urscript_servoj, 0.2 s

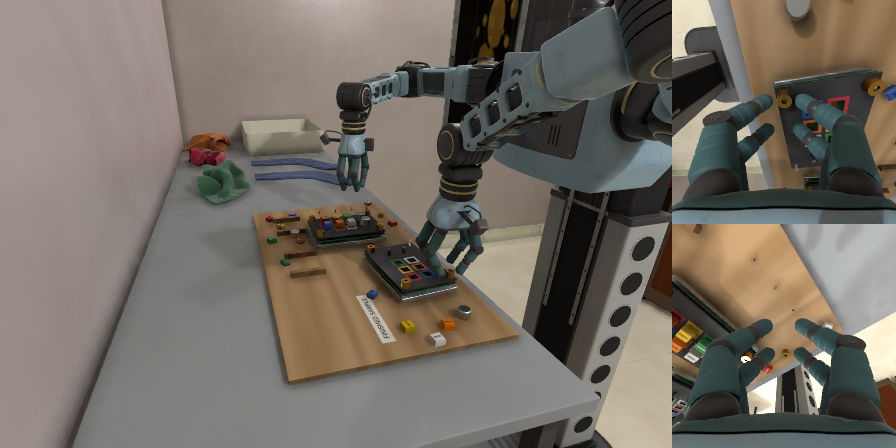R joints 91 81 -96 124 -92 86 -9, 382 -318 93, 0 0 -100, -62 -78 0, 22, tips 18 -19 131, 19 19 131, -19 19 131, -19 -19 131. L joints 117 29 -128 129 -84 54 86, 330 76 56, 0 -6 -100, 100 -8 0, 22, tips 19 19 131, 19 -19 131, -19 -19 131, -19 19 131. Torso joints 650. Base. Camera 693 629 403, -25 -89 -39, -96 27 0
servoj([1.5855, 1.4204, -1.6692, 2.1679, -1.6138, 1.5005, -0.1522]) # right
rq_move(204) # right
set_thumb([0.018, -0.019, 0.131]) # right
set_index([0.019, 0.019, 0.131]) # right
set_middle([-0.019, 0.019, 0.131]) # right
set_ring([-0.019, -0.019, 0.131]) # right
servoj([2.0455, 0.4990, -2.2287, 2.2435, -1.4713, 0.9407, 1.4979]) # left
rq_move(205) # left
set_thumb([0.019, 0.019, 0.131]) # left
set_index([0.019, -0.019, 0.131]) # left
set_middle([-0.019, -0.019, 0.131]) # left
set_ring([-0.019, 0.019, 0.131]) # left
set_torso([0.650])
set_base([0.000, 0.000, 0.0000])

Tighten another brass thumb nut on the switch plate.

rq_move(205) # right
set_thumb([0.018, -0.020, 0.131]) # right
servoj([2.0717, 0.4812, -2.2553, 2.2324, -1.4904, 0.9241, 2.1598]) # left
set_middle([-0.019, -0.018, 0.131]) # left
set_base([0.000, 0.000, 0.0001])
